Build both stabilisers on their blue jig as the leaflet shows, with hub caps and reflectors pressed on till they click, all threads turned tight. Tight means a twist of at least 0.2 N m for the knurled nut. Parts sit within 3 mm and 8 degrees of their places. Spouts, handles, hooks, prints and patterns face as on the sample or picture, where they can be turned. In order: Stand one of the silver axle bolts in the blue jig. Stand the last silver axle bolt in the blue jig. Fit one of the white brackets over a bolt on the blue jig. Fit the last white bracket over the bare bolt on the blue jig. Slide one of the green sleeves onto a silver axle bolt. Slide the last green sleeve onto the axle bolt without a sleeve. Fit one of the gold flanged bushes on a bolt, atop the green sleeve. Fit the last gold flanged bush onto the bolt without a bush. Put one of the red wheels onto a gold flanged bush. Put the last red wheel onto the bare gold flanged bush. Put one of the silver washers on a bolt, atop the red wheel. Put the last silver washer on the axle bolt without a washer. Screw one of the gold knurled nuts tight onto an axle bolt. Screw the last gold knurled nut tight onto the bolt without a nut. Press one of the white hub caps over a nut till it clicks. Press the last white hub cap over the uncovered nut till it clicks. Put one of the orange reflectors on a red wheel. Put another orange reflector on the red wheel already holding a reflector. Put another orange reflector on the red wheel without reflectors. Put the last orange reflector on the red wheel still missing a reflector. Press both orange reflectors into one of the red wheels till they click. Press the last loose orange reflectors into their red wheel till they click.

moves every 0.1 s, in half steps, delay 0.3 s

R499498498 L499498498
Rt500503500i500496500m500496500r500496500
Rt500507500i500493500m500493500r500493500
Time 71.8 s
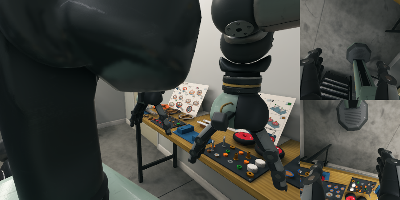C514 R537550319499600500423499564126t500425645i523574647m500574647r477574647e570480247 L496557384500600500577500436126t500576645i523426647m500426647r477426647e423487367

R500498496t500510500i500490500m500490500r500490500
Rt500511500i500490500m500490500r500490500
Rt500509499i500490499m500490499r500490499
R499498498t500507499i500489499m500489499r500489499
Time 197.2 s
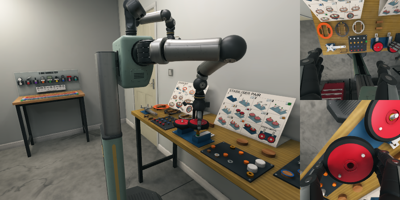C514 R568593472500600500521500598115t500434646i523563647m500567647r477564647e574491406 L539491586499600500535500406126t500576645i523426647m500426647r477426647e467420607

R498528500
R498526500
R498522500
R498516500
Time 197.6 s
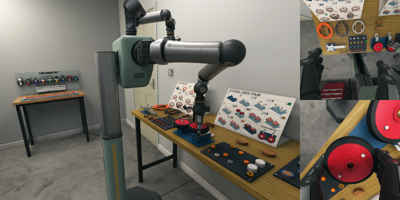C514 R568601473499600500522500598115t500434646i523563647m500567647r477564647e574494407 L539491586499600500535500406126t500576645i523426647m500426647r477426647e467420607

hold
hold
Rt500524503m500482503
hold
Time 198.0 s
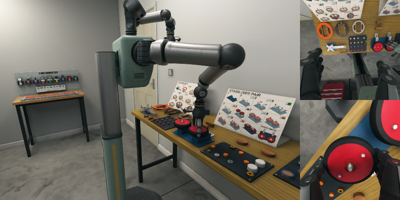C514 R568605473499600500522500598115t500434646i523563647m500567647r477564647e574498408 L539491586499600500535500406126t500576645i523426647m500426647r477426647e467420607

hold
hold
R500500498
hold
hold
R498500500
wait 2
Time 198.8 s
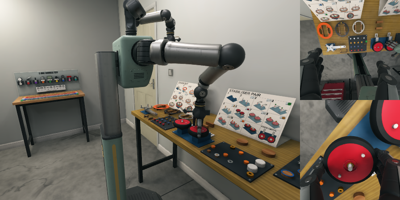C514 R568605472499600500522500598115t500434646i523563648m500566647r477564647e574498408 L539491586499600500535500406126t500576645i523426647m500426647r477426647e467420607

Rt500520503i500495501r500492502
Rt500515503i500497501m500486503r500497501
Rt500507503i500511498m500495502r500512498
Rt500500502i500531488m500503501r500520494
Rt500494500i500533485m500506500r500528488
Ri500523488m500505500r500525487
Ri500512492r500519488
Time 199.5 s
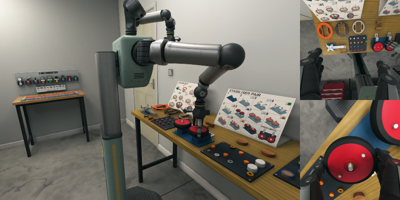C514 R568605472499600500522500598117t500434646i523568647m500568647r477570647e574498408 L539491586499600500535500406126t500576645i523426647m500426647r477426647e467420607

Rt500497500i500507495r500511491
Rt500496499i500506496
Ri500504497
Rr500504496
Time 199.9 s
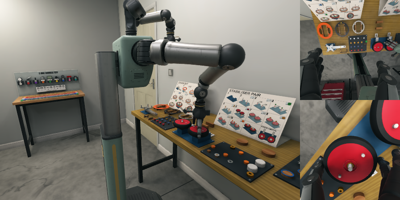C514 R568605472499600500522500598126t500428646i523596634m500574647r477598634e574498408 L539491586499600500535500406126t500576645i523426647m500426647r477426647e467420607

R498496500r500504496
R498482500
R498464498t500501500m500498500e500478498
R499454494t500505500m500495500e497472492
R499456490500502500500t500508500m500492500e494474487
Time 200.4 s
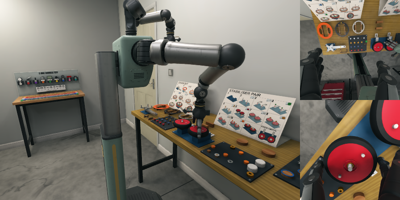C514 R568605473499600500522500598126t500425645i523602629m500574647r477599633e574498408 L539490586499600500535500406126t500576645i523426647m500426647r477426647e467420607

R501474482500508500500t500510500m500490500
R506494473500512500500t500510499m500490499
R508504469500512500500t500509499m500489499
R508506469500512500500t500507500m500489500
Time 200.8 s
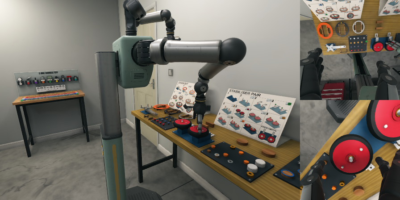C514 R568597472499600500523500597122t500429646i523602629m500569647r477598633e573492405 L539491586499600500535500406126t500576645i523426647m500426647r477426647e467420607

R508506469500512500500t500506500m500489500
R508504469498512500500t500506500m500489500
R508504469498512498500t500507500m500488496
R508504469500514498500t500508499m500488491
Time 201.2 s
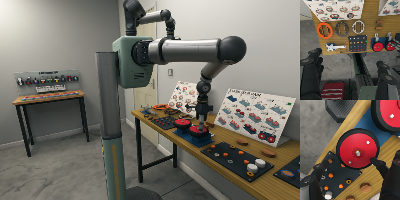C514 R570597465499600501531500595098t500440645i523602629m500555646r477598633e570492399 L539490586499600500535500406126t500576645i523426647m500426647r477426647e467420607

R508504469500514500500t500509499m500489487
R508506469500512500500t500509499m500490488
R506506471500512500500t500509495m500490492
R506504471500512500500t500509492m500491496
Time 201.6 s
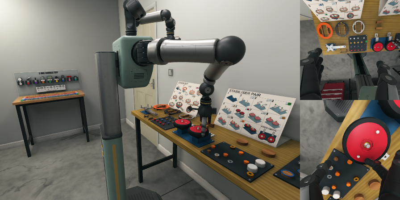C514 R572598458500600500540500591076t500446645i523602629m500541643r477598633e565493393 L539491586499600500535500406126t500576645i523426647m500426647r477426647e467420607

R508504469500512498500t500509489m500497498
R508504469500512498500t500510487m500497499
R506504469500512500500t500510491m500498500
R508504469500512500500t500509495
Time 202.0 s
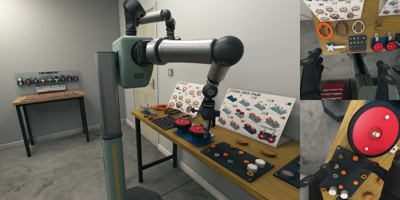C514 R574599451499600500549500587053t500457642i523602629m500528631r477598633e561494387 L539490586499600500535500406126t500576645i523426647m500426647r477426647e467420607

R508504469500514500500t500505500m500499500
R508504471500512500500t500499503i500499501m500493498r500503497
R508504471500512498500t500503500i500500499m500499500r500502498e489492492
R508506469498512498500e488494490
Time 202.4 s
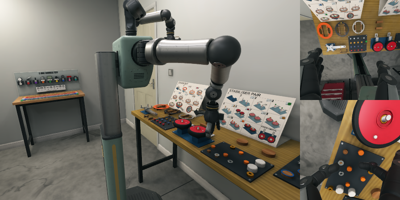C514 R576601444500600500557500582038t500469629i523602629m500525630r477598633e556494382 L539490586499600500535500406126t500576645i523426647m500426647r477426647e467420607

R508508471500512500500m500503501r500505495
R506514471500512500500i500504496
R507520475500510498500i500504496
R503526479500508500500i500504496
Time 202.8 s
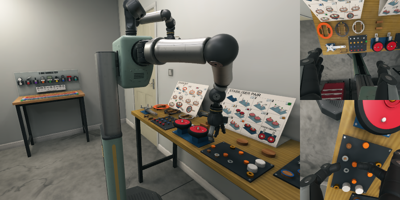C514 R579602437500600499564500576033t500472630i523600631m500523630r477597634e552493379 L539490586499600500535500406126t500576645i523426647m500426647r477426647e467420607

R502528488500506500500i500504496
R499532494i500504496
R498530498i500504496
R498524500
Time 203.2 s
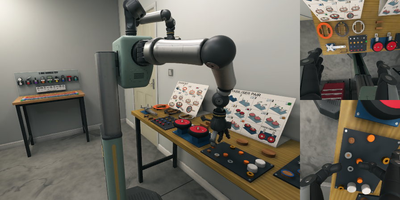C514 R580607431500600500570500571033t500474629i523599632m500524630r477598633e550495377 L539490586499600500535500406126t500576645i523426647m500426647r477426647e467420607

R498514500
R496506501500502500500
Ri500504496
hold
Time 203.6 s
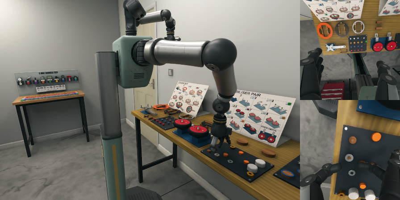C514 R581614430500600499571501571033t500474629i523599632m500524630r477598633e551496379 L539491586499600500535500406126t500576645i523426647m500426647r477426647e467420607

hold
Ri500504496
hold
R498496502
Ri500504496
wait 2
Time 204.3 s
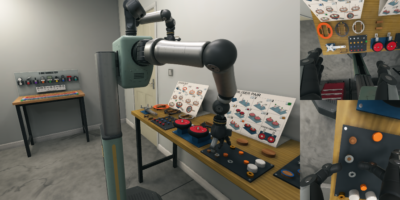C514 R580615430500600499571501570033t500474629i523598633m500524630r477598633e551497379 L539490586499600500535500406126t500576645i523426647m500426647r477426647e467420607

R498508500
R498518498500498498500i500504496
R498524498
R496526499t500502500m500499500
R496518501t500505500i500505496m500495500
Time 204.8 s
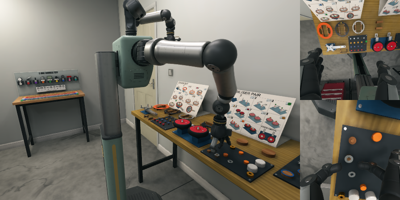C514 R580615430500600499571501570033t500474629i523598633m500524630r477598633e552497379 L539490586499600500535500406126t500576645i523426647m500426647r477426647e467420607

R498508500t500508500m500492500
Rt500511500m500489500
Rt500500499m500499499r500504496
Rt500501499i500499501m500496498r500502498
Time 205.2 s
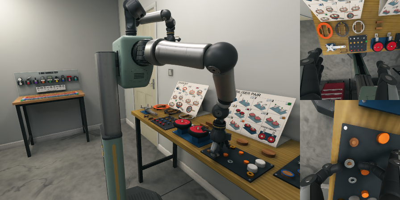C514 R580620430500600499571500571031t500475629i523598633m500523630r477598633e553499381 L539491586499600500535500406126t500576645i523426647m500426647r477426647e467420607

Rt500497499i500501499m500498499r500505496
Rt500500499i500499501m500495499r500503498
Rt500500501i500502498m500500502r500506495
Rt500504501m500498502
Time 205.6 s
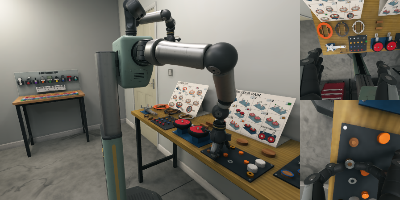C514 R580621430501600499571500571018t500481629i523601630m500517630r477598633e553499381 L539490586499600500535500406126t500576645i523426647m500426647r477426647e467420607

Rt500502500i500502498m500499500r500502498
Rt500504499i500499501m500495498r500498502
Ri500496504m500495497r500494505
R498500500t500504498i500494505m500494497r500494505
